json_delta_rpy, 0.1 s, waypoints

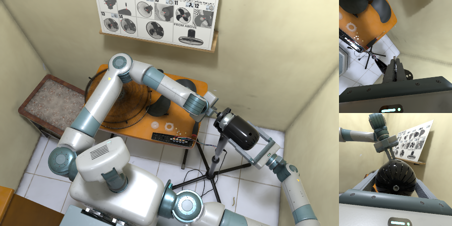R 478 -353 988, 43 90 3, 90 -43 1, 108. L 549 -207 984, 45 -23 -86, 79 -36 50, 7. Base. Camera -102 -276 2259, 40 18 -90, 35 -94 -3

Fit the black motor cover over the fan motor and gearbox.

{"right": {"position": {"x": 1.4, "y": 4.4, "z": -0.3}, "rotation": {"roll": -0.7, "pitch": 0.1, "yaw": 0.0}, "grip": 0.80}, "left": {"position": {"x": -0.6, "y": 0.5, "z": -0.2}, "rotation": {"roll": -0.1, "pitch": -0.3, "yaw": 0.4}, "grip": 0.00}, "base": {"forward": 0.0, "left": 0.1, "turn_left": 0.0}}
